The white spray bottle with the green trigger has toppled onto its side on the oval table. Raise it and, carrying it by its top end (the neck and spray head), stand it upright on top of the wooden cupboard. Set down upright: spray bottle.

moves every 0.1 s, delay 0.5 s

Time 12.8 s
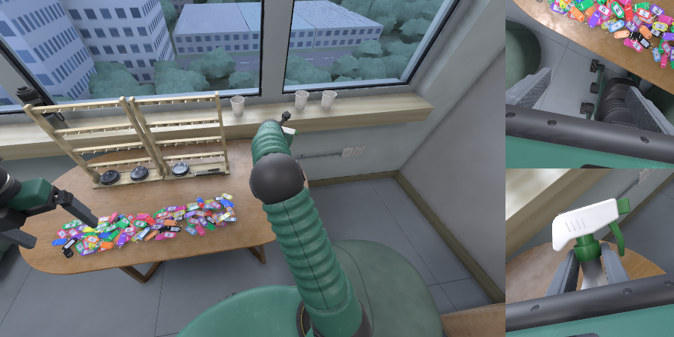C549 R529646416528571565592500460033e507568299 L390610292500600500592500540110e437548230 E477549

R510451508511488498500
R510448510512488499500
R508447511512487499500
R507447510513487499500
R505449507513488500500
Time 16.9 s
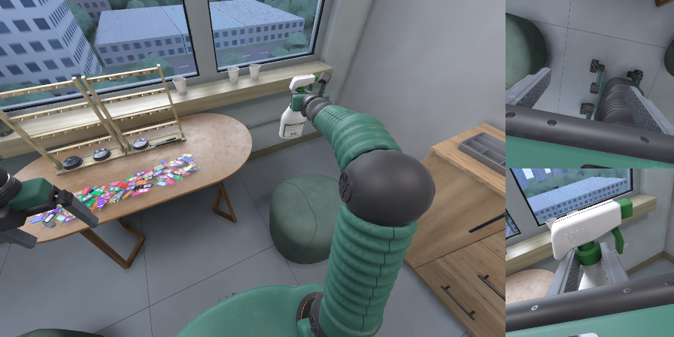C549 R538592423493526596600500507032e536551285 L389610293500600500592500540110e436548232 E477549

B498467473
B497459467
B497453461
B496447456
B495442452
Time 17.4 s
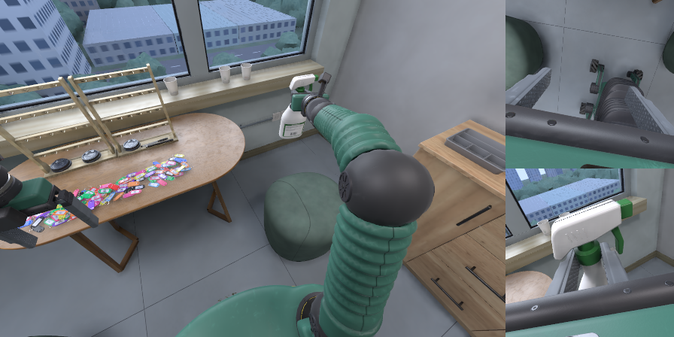C549 R539592423493526596600500507032e537551283 L390611292501600500592499540110e438548229 E477549

B494438448
B494435446
B493433444
B493432443
B493432443
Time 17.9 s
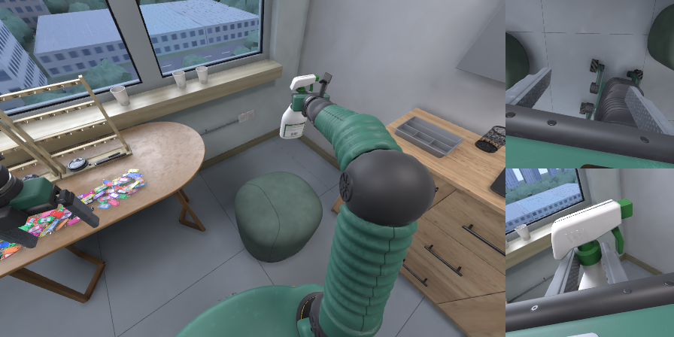C549 R539593423493526596600500507032e534551282 L391610292500600500592500540110e435548227 E477549

B494433444
B494435446
B494438448
B495443452
B495448456
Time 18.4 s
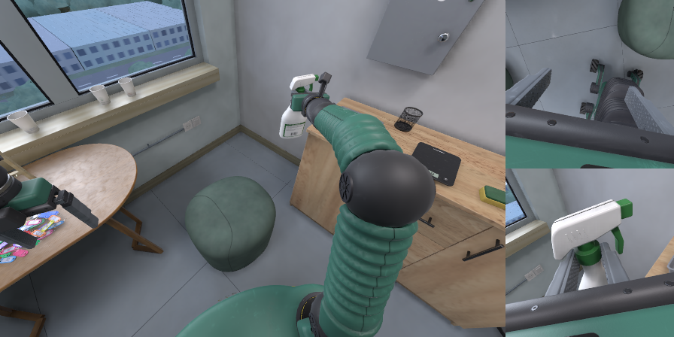C549 R538593423493526596600500507032e532551281 L390610292500600500592500540110e433548226 E477549

B496453461
B497460467
B498468473
B498475479
B499483486
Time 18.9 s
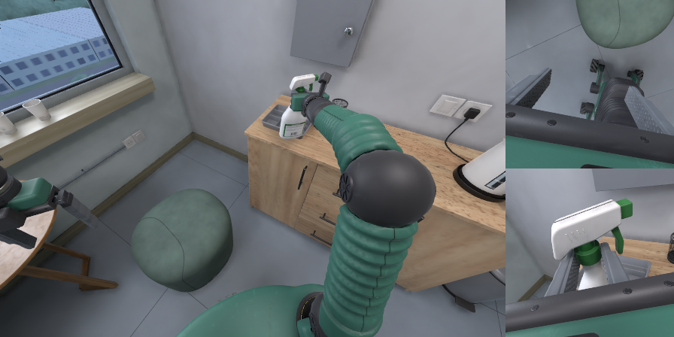C549 R538593423493526596600500507032e532551281 L389610292500600499592501540110e433548227 E477549

B500492493
hold
hold
hold
hold
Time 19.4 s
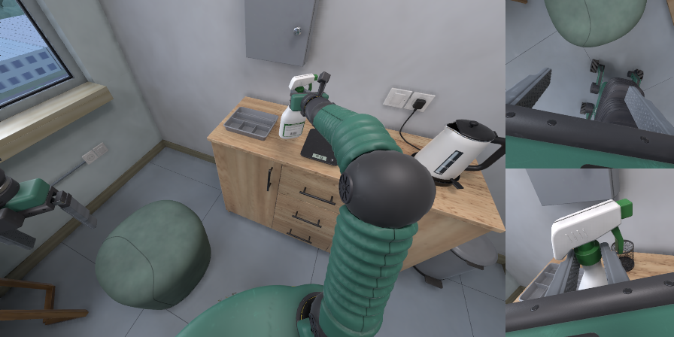C549 R537593422493526596600500507032e533550281 L388610291500600499592501540110e434548228 E477549

hold
hold
hold
hold
R498497500
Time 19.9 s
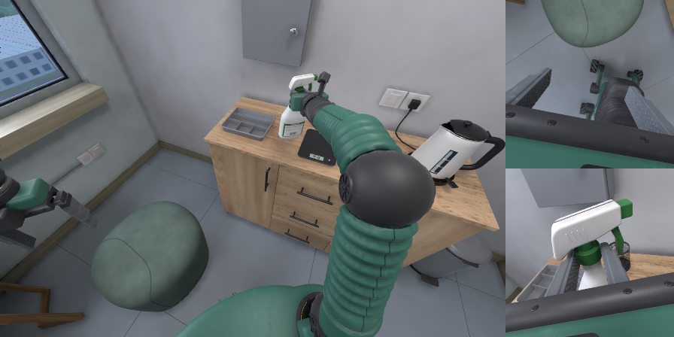C549 R538592423493526596600500507032e537551282 L389610292500600500592500540110e437548230 E477549

R493503513499500500500
R488511526498500500500
R488518528497500500500
R491523521497500500500
R495522511
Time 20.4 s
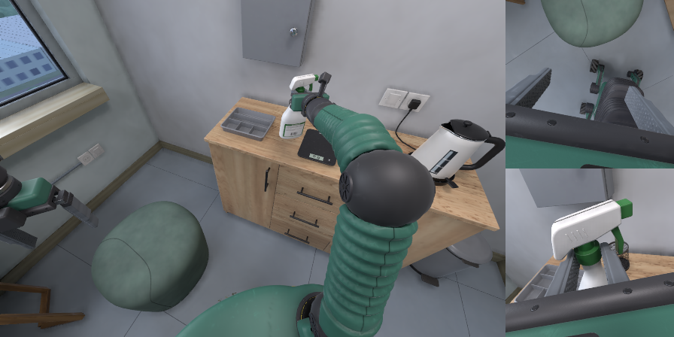C549 R538593423493526596600500507032e536551282 L390610292500600500592500540110e437548230 E477549

R497520503500500500500
R498515499
R499510498
R499506497
R500503497
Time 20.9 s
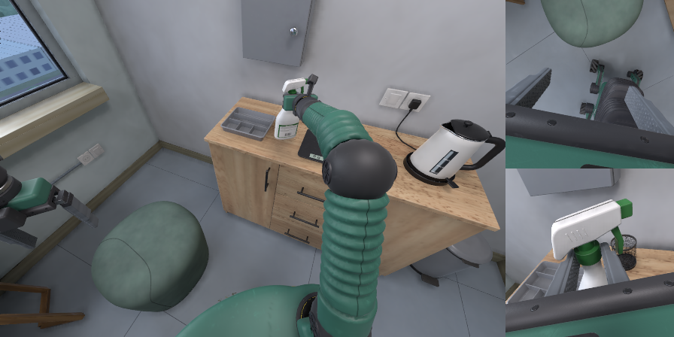C549 R534603435493531595600501507032e535557294 L390610292500600500592500540110e437548229 E477549

hold
R500501498
R500501498499500500500
hold
hold
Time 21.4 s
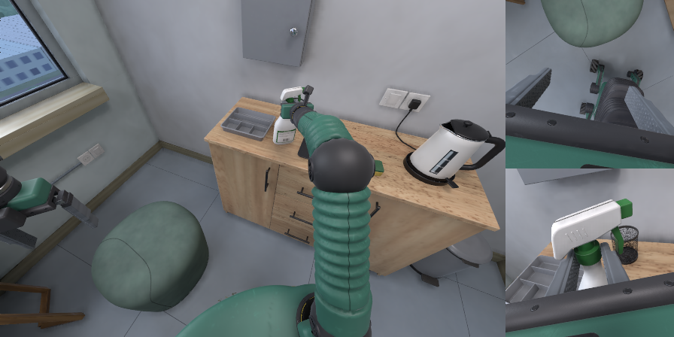C549 R533611436493531595600500507032e531560298 L390610292500600500592500540110e437548229 E477549

R500502499499500500511
hold
R500500499499500500500
hold
R500498494
R501498486
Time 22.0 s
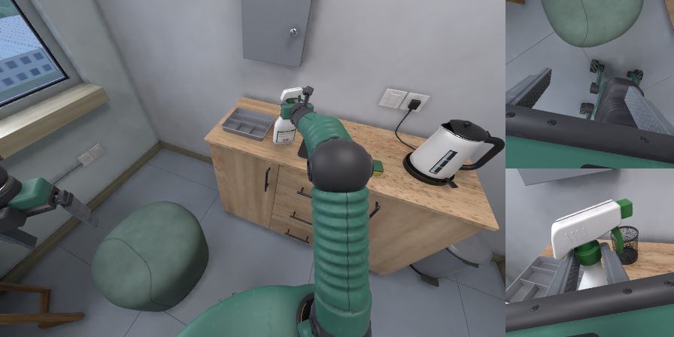C549 R533611436493530595600500507032e531560299 L390610292500600500592500540110e437548230 E477549

R501495476
R502492468
R502488462500500500517
R502483458
R502480460499500500532
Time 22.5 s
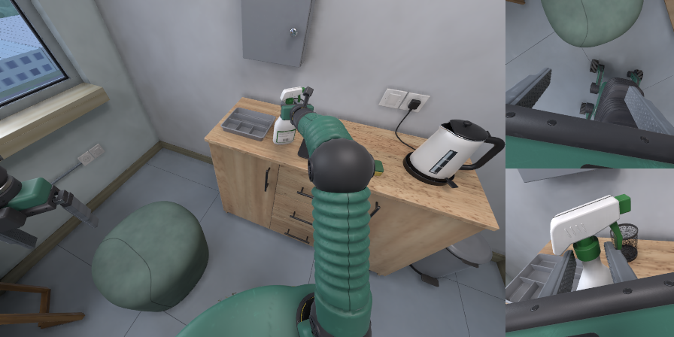C549 R533612435493531595600500507043e531560299 L390610292500600500592500540110e437548230 E477549

R502480465
R502485476
R501493488
hold
hold
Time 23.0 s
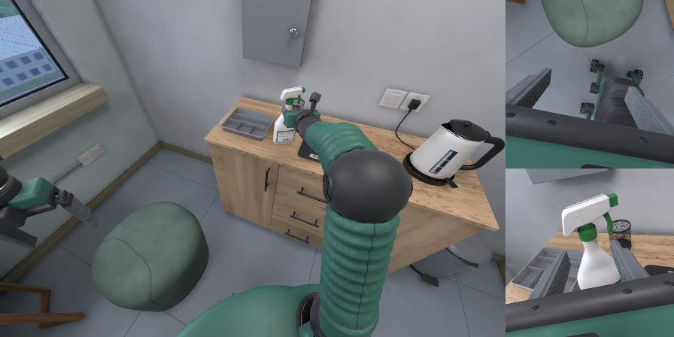C549 R534607417493531595600500507067e532552284 L390610292500600500592500540110e437548230 E477549

hold
hold
hold
hold
hold
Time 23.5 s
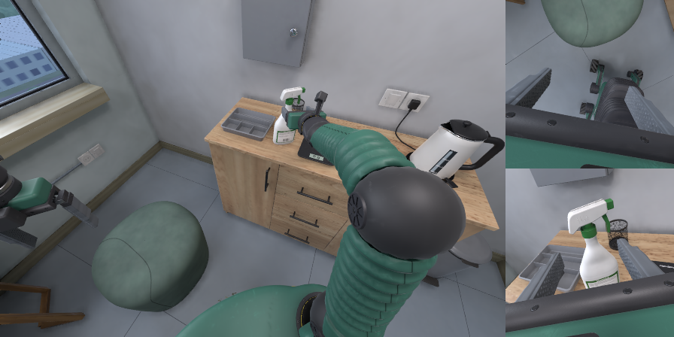C549 R535602409493532595600500507080e535548273 L389610292500600500592500540110e437548230 E477549

R501499499
hold
hold
R500498499
hold
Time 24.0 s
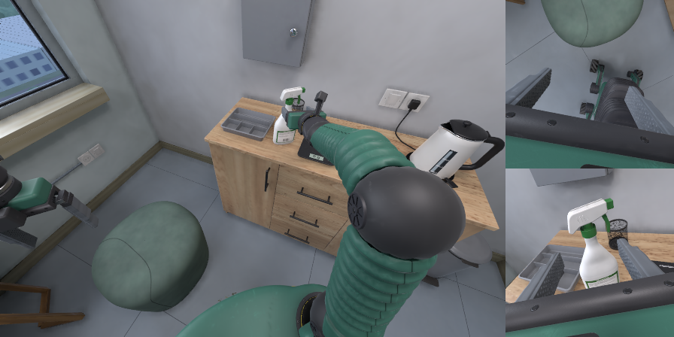C549 R535602409493532595600500507080e535548273 L389610292500600500592500540110e437548230 E477549

hold
hold
hold
hold
hold
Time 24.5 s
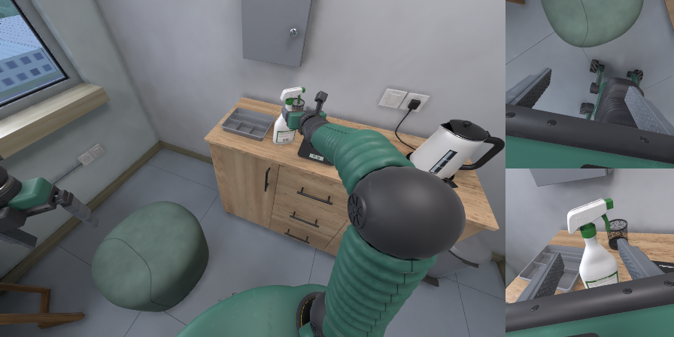C549 R535602409493532595600500507080e535548273 L389610292500600500592500540110e437548230 E477549

done
